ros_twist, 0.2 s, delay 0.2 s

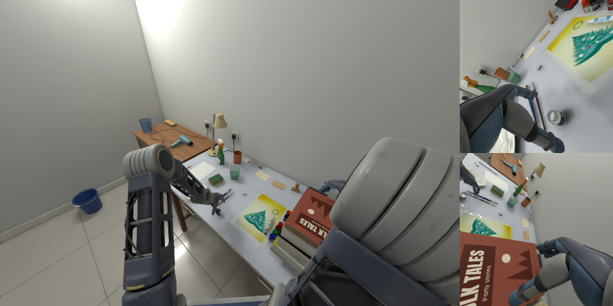R 496 -381 346, 0 0 -100, 100 0 0, 81, tips 13 -10 103, 18 89 104, 3 90 105, -11 90 102. L 699 32 70, 1 0 -100, -83 56 -1, 81, tips 13 11 103, 19 -87 105, 5 -90 105, -8 -34 55. Camera 151 -5 795, 83 -4 -56, -5 -100 0

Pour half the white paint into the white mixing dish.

right_twist: {linear: {x: 0.000, y: 0.000, z: 0.000}, angular: {x: 0.00, y: 0.00, z: 0.00}}
right_gripper: {position: 0.081}
right_thumb: {thumb_x: 0.000, thumb_y: 0.000, thumb_z: 0.000}
right_index: {index_x: 0.000, index_y: 0.000, index_z: 0.000}
right_middle: {middle_x: 0.000, middle_y: 0.000, middle_z: 0.000}
right_ring: {ring_x: 0.000, ring_y: 0.000, ring_z: 0.000}
left_twist: {linear: {x: 0.004, y: -0.001, z: -0.031}, angular: {x: 0.00, y: 0.00, z: 0.00}}
left_gripper: {position: 0.058}
left_thumb: {thumb_x: 0.000, thumb_y: -0.035, thumb_z: 0.000}
left_index: {index_x: 0.000, index_y: 0.035, index_z: 0.000}
left_middle: {middle_x: 0.000, middle_y: 0.034, middle_z: -0.001}
left_ring: {ring_x: 0.000, ring_y: 0.000, ring_z: 0.000}
